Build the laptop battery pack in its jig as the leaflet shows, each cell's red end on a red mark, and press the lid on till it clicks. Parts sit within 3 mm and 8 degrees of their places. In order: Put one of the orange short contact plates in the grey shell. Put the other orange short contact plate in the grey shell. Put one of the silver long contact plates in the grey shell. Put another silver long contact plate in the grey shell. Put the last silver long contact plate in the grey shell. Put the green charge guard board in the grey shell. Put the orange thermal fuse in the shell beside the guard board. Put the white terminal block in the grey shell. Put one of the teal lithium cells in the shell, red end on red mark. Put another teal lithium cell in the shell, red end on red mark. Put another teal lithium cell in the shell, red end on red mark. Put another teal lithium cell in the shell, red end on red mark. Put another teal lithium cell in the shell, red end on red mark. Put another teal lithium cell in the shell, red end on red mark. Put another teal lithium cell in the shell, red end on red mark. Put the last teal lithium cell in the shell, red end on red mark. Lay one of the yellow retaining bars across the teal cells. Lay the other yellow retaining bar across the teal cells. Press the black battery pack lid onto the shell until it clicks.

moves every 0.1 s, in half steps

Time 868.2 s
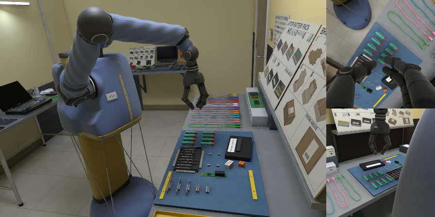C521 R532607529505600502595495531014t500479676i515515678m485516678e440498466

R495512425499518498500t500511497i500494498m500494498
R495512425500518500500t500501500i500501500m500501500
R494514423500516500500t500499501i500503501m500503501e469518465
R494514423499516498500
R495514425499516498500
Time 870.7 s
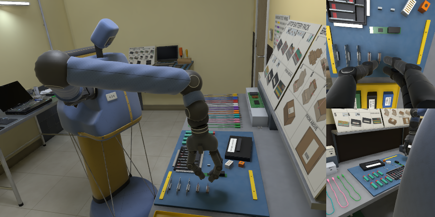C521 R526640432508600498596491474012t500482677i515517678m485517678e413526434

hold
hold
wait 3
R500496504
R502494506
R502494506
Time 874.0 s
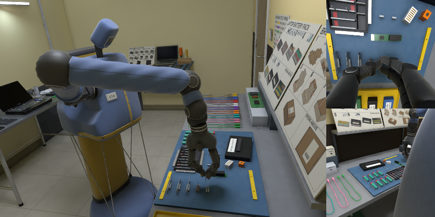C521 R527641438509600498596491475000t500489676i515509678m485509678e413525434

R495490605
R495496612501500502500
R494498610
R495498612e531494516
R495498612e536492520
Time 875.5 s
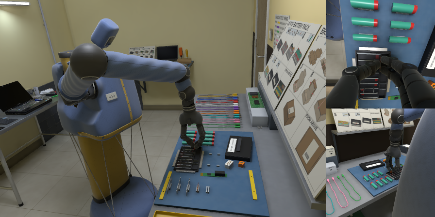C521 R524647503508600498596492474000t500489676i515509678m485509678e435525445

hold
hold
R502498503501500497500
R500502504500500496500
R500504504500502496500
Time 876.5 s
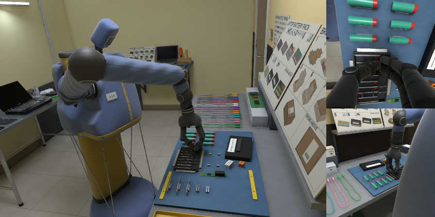C521 R524650504512599497596487473000t500489676i515509678m485509678e434527443

hold
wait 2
Rt500505498i500496498m500496499
Rt500501500i500499500m500499500
Rt500498500i500502500m500501500
Rt500497500i500503500m500503500
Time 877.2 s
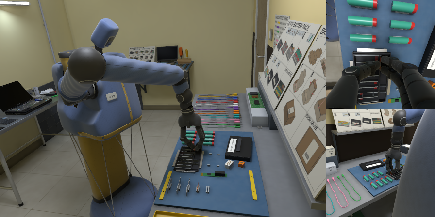C521 R524650504512599497596487473000t500488677i515510678m485510678e434527443

Rt500496500i500504500m500504500
Rt500494500i500506500m500506500
Rt500493500
Rt500493501
hold
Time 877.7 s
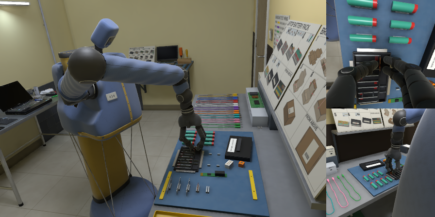C521 R525650504512599497596487473012t500482676i515516678m485516678e434527443

Rt500496501
R499496503t500496501
R499492503
R499482503e495488503
R499470503t500502500
R498462489t500503500
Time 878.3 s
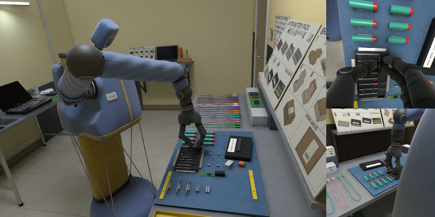C521 R524645504513599497596487474015t500479677i515517678m485517678e433524444

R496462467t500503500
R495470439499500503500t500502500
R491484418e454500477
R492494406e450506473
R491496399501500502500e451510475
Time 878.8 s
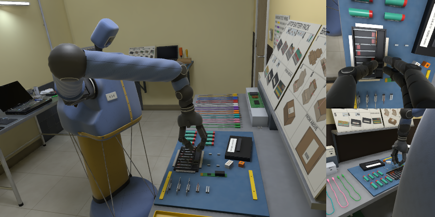C521 R523640483511599498596489474013t500482677i515517678m485517678e421523439

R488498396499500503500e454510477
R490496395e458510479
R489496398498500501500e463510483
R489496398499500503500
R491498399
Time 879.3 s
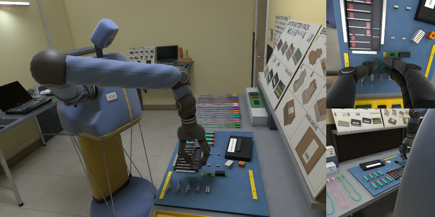C521 R519640453509600499596491474013t500482677i515517678m485517678e410525433

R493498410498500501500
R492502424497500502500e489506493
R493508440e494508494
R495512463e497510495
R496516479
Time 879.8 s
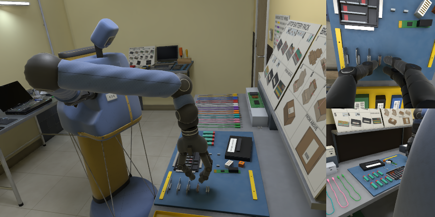C521 R518643436508600498596492474013t500482677i515517678m485517678e406527431

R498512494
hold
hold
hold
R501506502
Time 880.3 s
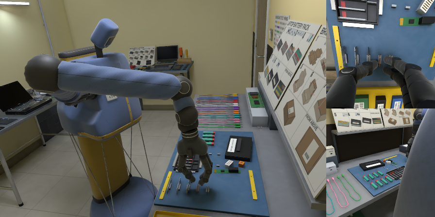C521 R518645435508600497596492474013t500482677i515517678m485517678e406528431

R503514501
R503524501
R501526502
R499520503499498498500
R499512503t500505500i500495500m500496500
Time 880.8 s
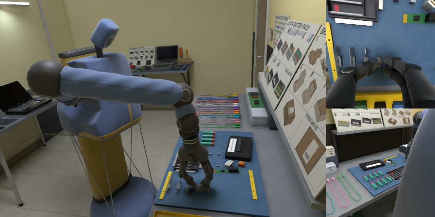C521 R518651435508600497596491475013t500482677i515517678m485517678e407532430

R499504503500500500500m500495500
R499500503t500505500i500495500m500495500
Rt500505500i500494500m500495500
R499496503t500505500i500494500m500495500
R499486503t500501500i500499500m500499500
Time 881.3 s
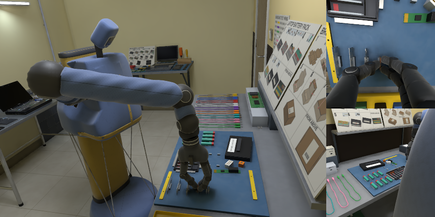C521 R518652435508600497596492475000t500488677i515510679m485510679e407533430

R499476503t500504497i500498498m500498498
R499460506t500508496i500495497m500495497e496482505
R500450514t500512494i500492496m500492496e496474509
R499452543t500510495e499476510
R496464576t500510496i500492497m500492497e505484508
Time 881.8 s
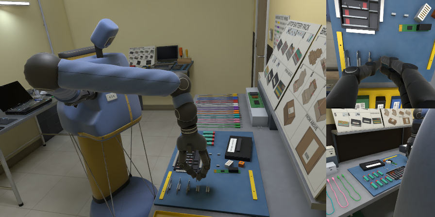C521 R518641441508600497596491474000t500490676i515509678m485510677e406527431

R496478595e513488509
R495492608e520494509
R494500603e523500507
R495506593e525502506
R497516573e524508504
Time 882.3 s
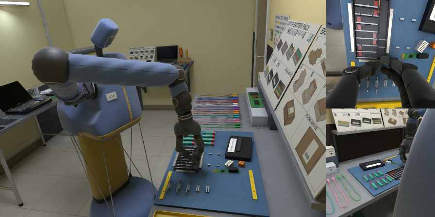C521 R517641467508600497596491475000t500490676i515509678m485510677e411524434

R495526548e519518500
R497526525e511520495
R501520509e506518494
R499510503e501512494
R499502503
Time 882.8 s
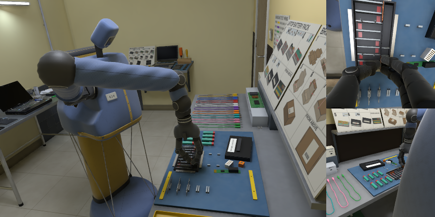C521 R516647472508600497596492474000t500490676i515509678m485510677e414527434

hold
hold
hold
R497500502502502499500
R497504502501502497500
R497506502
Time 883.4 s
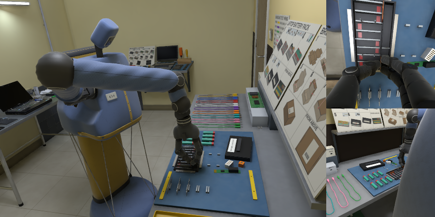C521 R516648472509600498596491474000t500490676i515509678m485510677e413528433

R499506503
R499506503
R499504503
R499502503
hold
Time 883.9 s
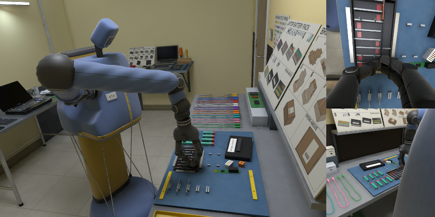C521 R516650472509600498596490474000t500490676i515509678m485510677e413529433

hold
hold
Rt500507497i500493497m500494498
Rt500502499i500498499m500498499
Rt500499500i500501500m500501500
Rt500498500i500502500m500502500
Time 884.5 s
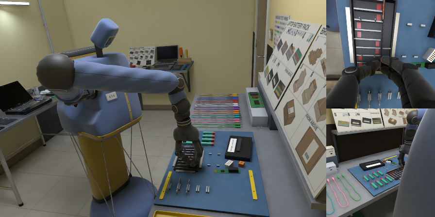C521 R516650472509600498596490474000t500488676i515510678m485511678e413529433

Rt500497500i500503500m500503500
Rt500496500i500504500m500504500
Rt500495500i500505500m500505500
hold
Ri500503500
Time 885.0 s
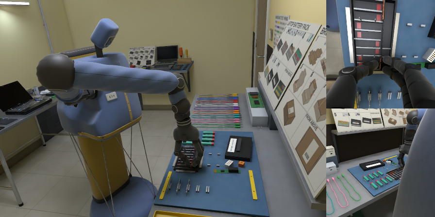C521 R516650472509600498596490474011t500482676i515516678m485516678e413529433

Rt500499500
R499496503t500499500
R499492503
R499486503
R498474501
R498466497
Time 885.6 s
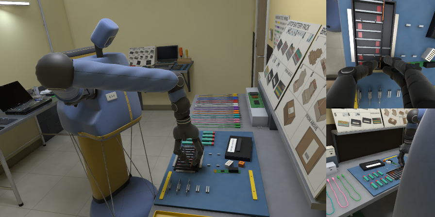C521 R516647472509600498596491474012t500482676i515517678m485516678e413528433

R494466475e475488497
R489472450e464492492
R483482425e458502486
R482492412e457506485
R481498410e463512486
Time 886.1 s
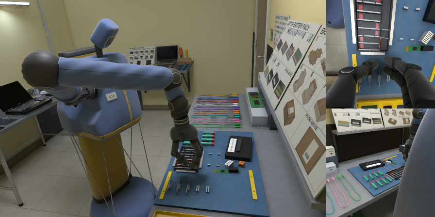C521 R512642456509600498596491474013t500482676i515517678m485516678e403526431

R483500418498500501500e471512488
R485504431e479512490
R489506450
R491510470
R495512484
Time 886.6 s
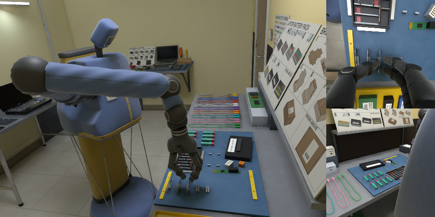C521 R509643439509600498596491474013t500482676i515517678m485517678e397528428

R498508497
hold
hold
hold
R501504502
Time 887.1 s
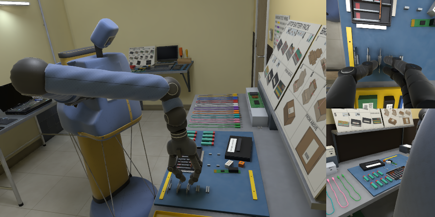C521 R508645438509600497596491474013t500482676i515517678m485516678e396529428

R503512501
R503520501499498503500
R501522502
R499518503
R499510503t500504500i500496500m500497500
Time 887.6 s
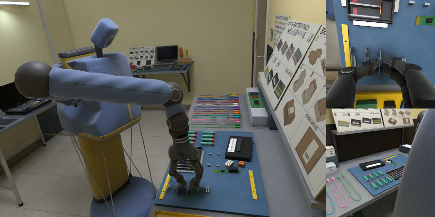C521 R509651437507600497596492475013t500482676i515517678m485516678e399532428

R499502503i500495500m500496500
R499498503t500505500i500495500
Rt500505500i500495500m500496500
Rt500504500i500495500m500496500
Rt500505500i500495500m500496500
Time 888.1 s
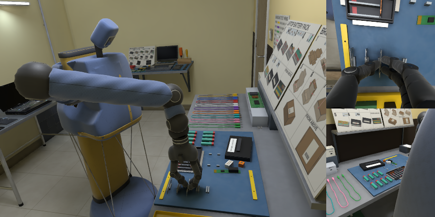C521 R509651437508600497596492475001t500488677i515511678m485511678e399532427

Rt500499500i500499500m500496500
R499488503t500502499i500498499m500499500
R499476503t500507497i500494497m500496498e498488504
R503460508t500512495i500491496m500494497e498478508
R505448518t500512494m500493496
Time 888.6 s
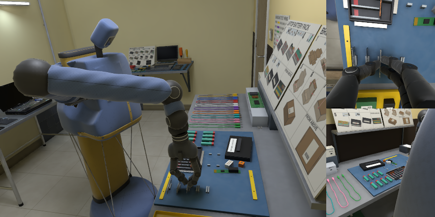C521 R509647438508600497596492475000t500489676i515509678m485510678e398529428

R509454548i500491497m500492497
R516466577t500511495i500491496
R522482598m500492497e541486516
R526492609e552488519
R526498612e555492520
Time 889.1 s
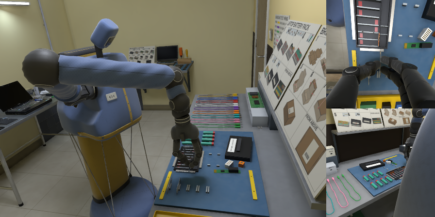C521 R513639455508600497596492475000t500490676i515508678m485510678e406524433

R526500612e558496520
R522502605e556500521
R520506594e552504519
R515516571e544512513
R509526548e531518504
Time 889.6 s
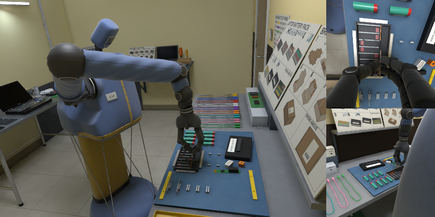C521 R520642484508600497596492474000t500490676i515508678m485510678e422523439

R506526525
R501522509
R499510503
hold
hold
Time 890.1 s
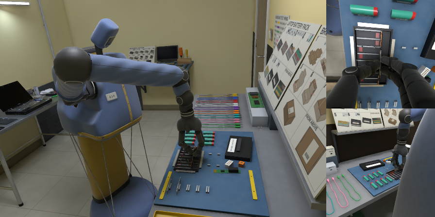C521 R520647487508600497596492475000t500490676i515508678m485510678e425526439

hold
R499498503
R499502503501502497500
R498504504500504496500
R497504502498504497500
R498504504498504497500
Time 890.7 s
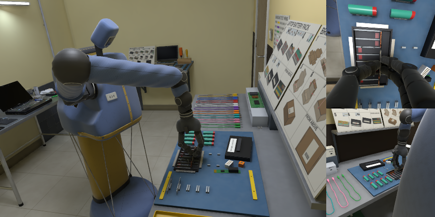C521 R520648487510599497596490472000t500490676i515508678m485510678e424527438

R498506504
R499508503
hold
hold
hold
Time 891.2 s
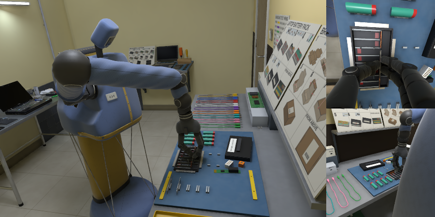C521 R520650488511599496595489472000t500490676i515509678m485510678e424528438

Rt500508497i500494498m500493497
Rt500503499i500498499m500498499
Rt500499500i500501500m500501500
Rt500498500i500502500m500502500
Rt500497500i500503500m500503500
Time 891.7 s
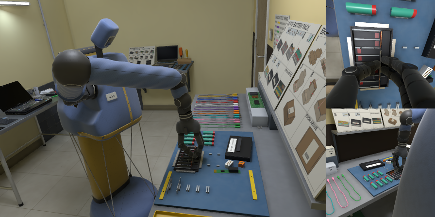C521 R520650488511599496595489472000t500488677i515510678m485511678e424528438

Rt500496500i500504500m500504500
Rt500495500i500506500m500505500
hold
Rt500497500
Rt500497500
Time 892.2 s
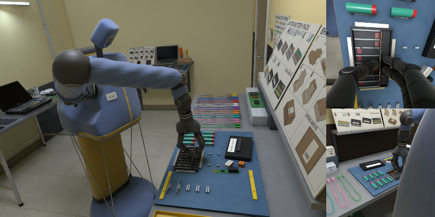C521 R520650488511599496595489472012t500482676i515517678m485516678e424528438

hold
R499494503
R499486503
R498472501t500500501
R497462495t500501500
R487464473e467484493
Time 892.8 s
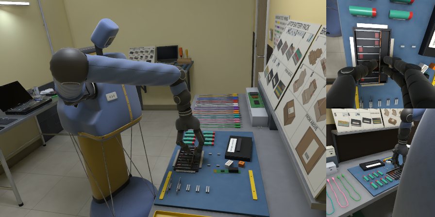C521 R520645487511599496595489472013t500481677i515517678m485517678e422525438

R477470448e447488484
R465482423e435500475
R458492408501498502500e427510471
R456496400e428514472
R455498399499498503500e429516474
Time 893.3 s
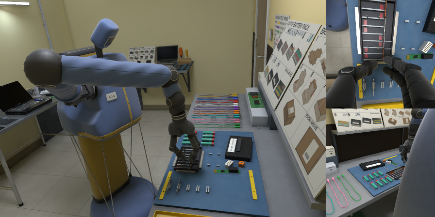C521 R510641465510599498596489472013t500481676i515517678m485517678e403525432

R455498403499498503500e437514479
R460500414499498503500e444512483
R468502428
R475508445
R484514467
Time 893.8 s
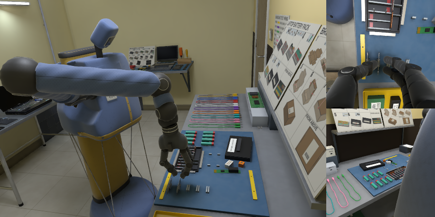C521 R500642442509600498596491474013t500481676i515517678m485517678e389528427

R491516486498500501500
R498508497
hold
hold
R500504500
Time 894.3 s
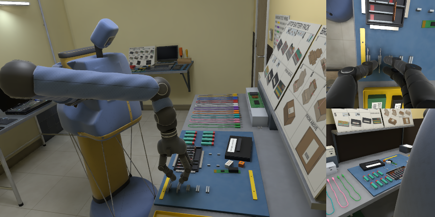C521 R499645440508600498596491474013t500481676i515517678m485517678e388530426

R501514497
R502522499498500501500
R501524502e511510498
R499520503
R499512503t500504500i500496500m500496500
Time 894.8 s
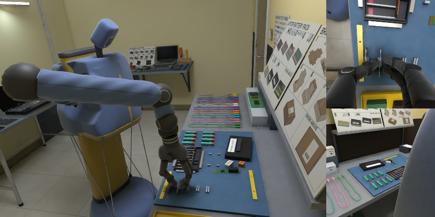C521 R499651439508600497596492474013t500481676i515517678m485517678e390532426

Rt500505500i500495500
Ri500495500m500496500
Rt500505500i500495500m500495500
Rt500505500i500495500
Ri500495500m500495500
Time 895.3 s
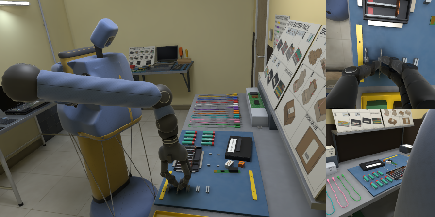C521 R499652439508600497596492474000t500488677i515510679m485511678e390532426

R499496503t500501499i500498499m500499499
R499488503t500505497i500496497m500496498
R499476503t500510495i500493496m500493497
R500458507t500511495i500492497m500492497
R502448518
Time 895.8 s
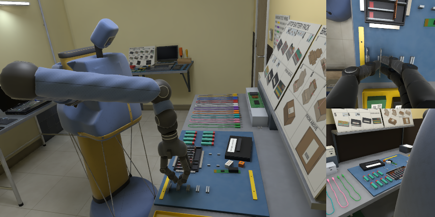C521 R499645440508600497596491474000t500489676i515509678m485509678e389531426

R504452547e509474511
R509464577e523474514
R513478598e535482514
R511492611e544490513
R512498616e549492514
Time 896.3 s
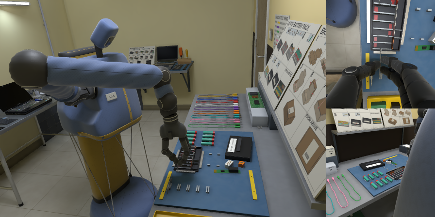C521 R502639464508600496596491474000t500489676i515508678m485509677e396524430

R512498616e553494516
R512498616e557494518
R513498613e561494521
R513502606e561496521
R511508595e558500520
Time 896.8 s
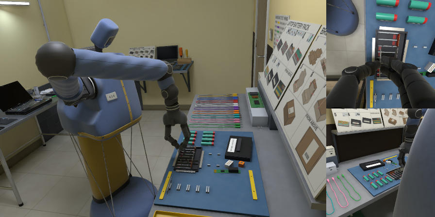C521 R506640494508600496596491474000t500489676i515508678m485509677e413520437

R506520572e549512514
R505528549e537520505
R503528524e521522499
R501522509e506518494
hold
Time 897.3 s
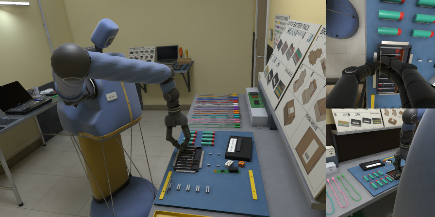C521 R507647503508600497596492474000t500489676i515508678m485509677e423523440

R499500503
R499498503
R499498503500498500500
hold
hold
hold
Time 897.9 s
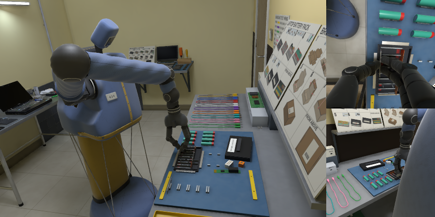C521 R507647503508600497596492475000t500489676i515508678m485509677e423523439

R498500501499502498500
R498504501501502497500
R498504501500502496500
R498504501
R498506504501500497500
